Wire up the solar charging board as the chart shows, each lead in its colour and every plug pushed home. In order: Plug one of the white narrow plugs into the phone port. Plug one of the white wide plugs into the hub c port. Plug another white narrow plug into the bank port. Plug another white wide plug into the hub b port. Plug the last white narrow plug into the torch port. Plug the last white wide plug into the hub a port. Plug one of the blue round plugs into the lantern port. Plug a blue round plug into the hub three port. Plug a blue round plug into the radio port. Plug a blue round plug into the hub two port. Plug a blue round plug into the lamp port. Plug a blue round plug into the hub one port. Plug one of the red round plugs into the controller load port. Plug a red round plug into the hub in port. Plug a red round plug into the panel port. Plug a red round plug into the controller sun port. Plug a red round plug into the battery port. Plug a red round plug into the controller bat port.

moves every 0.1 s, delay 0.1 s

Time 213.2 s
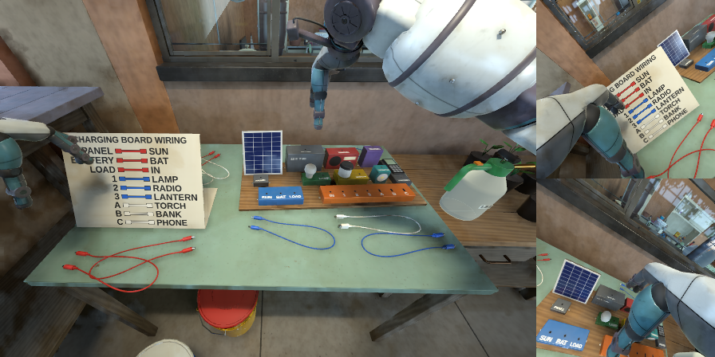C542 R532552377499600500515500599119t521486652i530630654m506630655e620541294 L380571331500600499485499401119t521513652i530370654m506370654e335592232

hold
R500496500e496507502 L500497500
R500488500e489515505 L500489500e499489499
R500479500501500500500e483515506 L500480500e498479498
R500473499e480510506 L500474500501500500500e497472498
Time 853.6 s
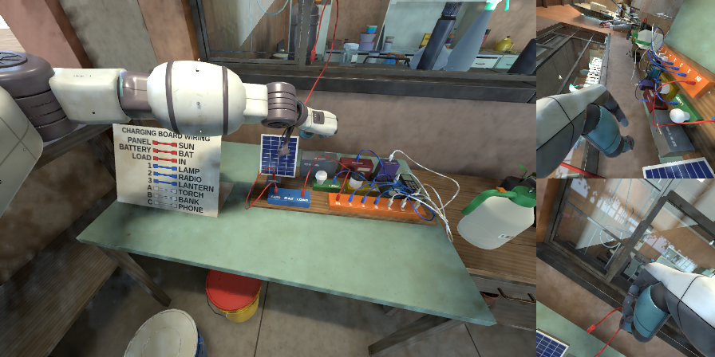C542 R539494407505596529514471595000t524548634i528564636m509556580e610498294 L539582395509569572401512500011t521464653i523420655m509446593e399527328

hold
hold
L499499499
R500500500
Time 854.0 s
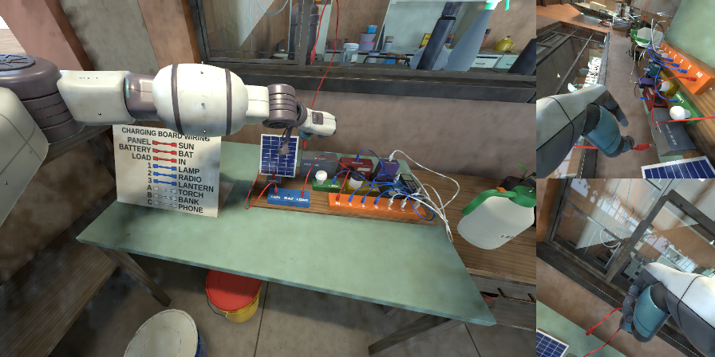C542 R539494407505596529514471595000t524548634i528564636m509556580e610498294 L539583397509569572401512500011t521464653i523420655m509446593e400528329

hold
R501501501
hold
R501500501
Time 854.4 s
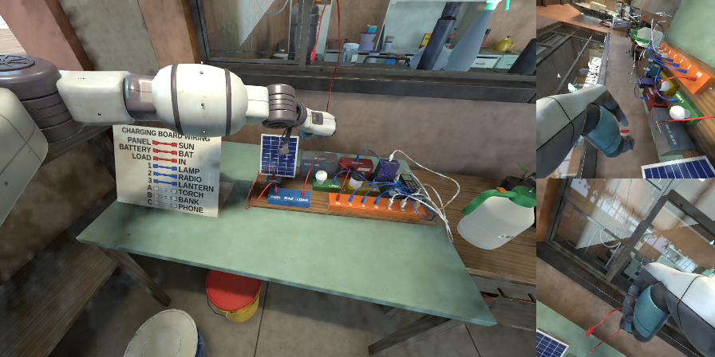C542 R539495407505596529514471595000t524548634i528564636m509556580e610498294 L539583397509569572401512500011t521464653i523420655m509446593e400528329

hold
hold
hold
hold
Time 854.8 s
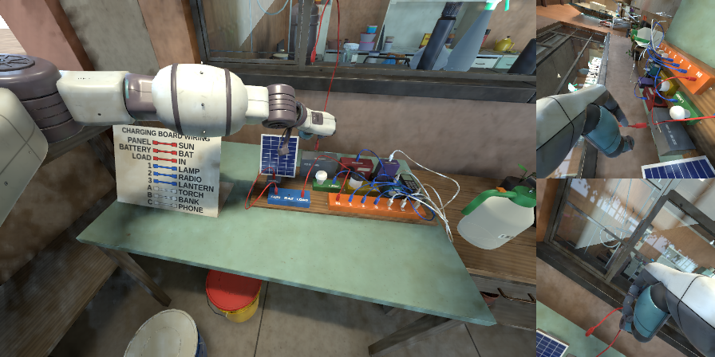C542 R539494408505596529514471595000t524548634i528564636m509556580e610498294 L539583397509569572401512500011t521464653i523420655m509446593e400528329

hold
hold
hold
hold
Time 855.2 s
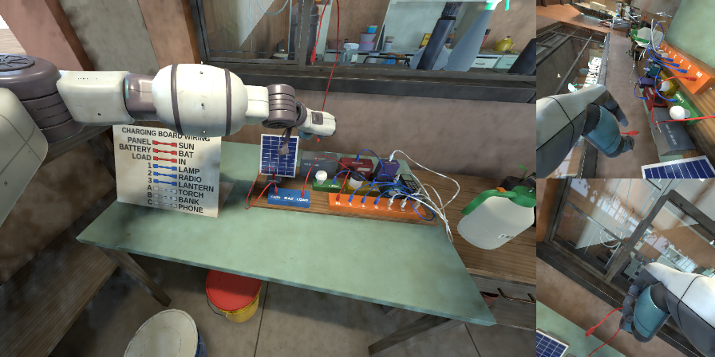C542 R539494408505596529514471595000t524548634i528564636m509556580e610498294 L539583397509569572401512500011t521464653i523420655m509446593e400528329

hold
hold
hold
hold
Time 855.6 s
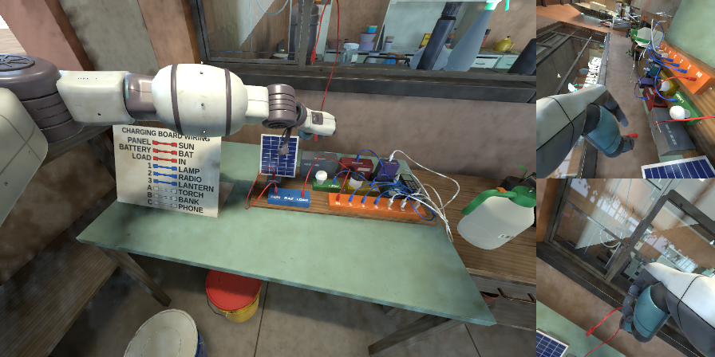C542 R539495408505596529514471595000t524548634i528564636m509556580e610498294 L539583397509569572401512500011t521464653i523420655m509446593e400528329

hold
hold
hold
hold
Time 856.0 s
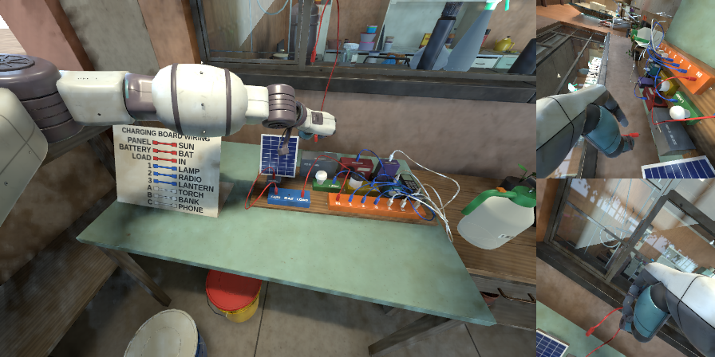C542 R539494408505596529514471595000t524548634i528564636m509556580e610498294 L539583397509569572401512500011t521464653i523420655m509446593e400528329

hold
hold
hold
hold
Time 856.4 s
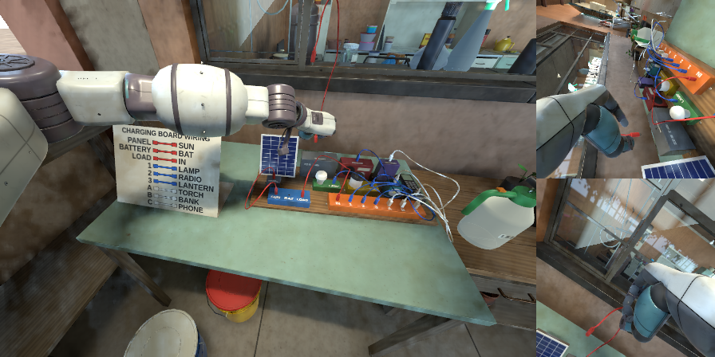C542 R539494408505596529514471595000t524548634i528564636m509556580e610498294 L539583397509569572401512500011t521464653i523420655m509446593e400528329

hold
hold
hold
hold
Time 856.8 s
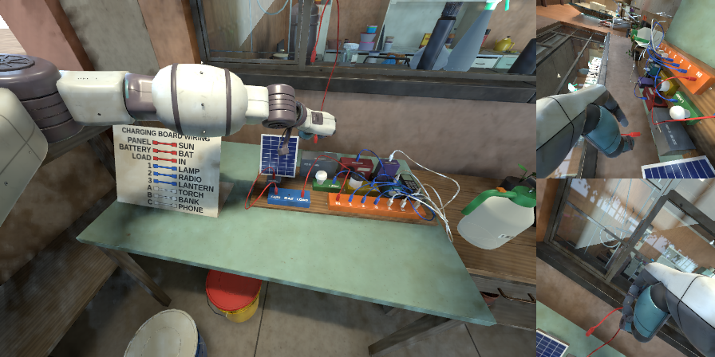C542 R539494408505596529514471595000t524548634i528564636m509556580e610498294 L539583397509569572401512500011t521464653i523420655m509446593e400528329

hold
hold
hold
hold
